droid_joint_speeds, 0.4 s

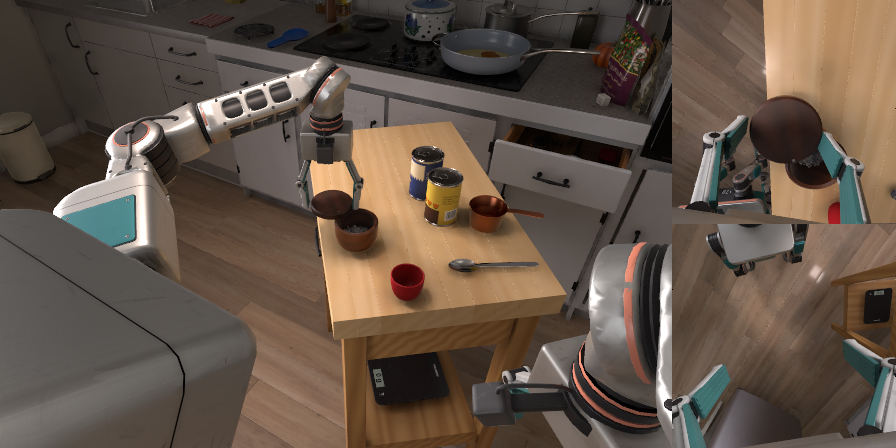R joints 134 3 -95 81 -94 113 -140, 493 46 1079, 0 0 -100, 0 100 0, 144. L joints 36 99 -17 87 -125 122 23, 423 714 959, 0 0 -100, 95 -32 0, 97. Torso joints 199. Camera 270 -85 1563, 15 76 -64, 97 -23 -3

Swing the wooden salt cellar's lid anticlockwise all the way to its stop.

[0.00, 0.00, 0.00, 0.00, 0.00, 0.00, 0.00, 0.00, 0.20, 0.06, -0.23, 0.10, 0.07, -0.05, 0.67, 0.33, 0.000]
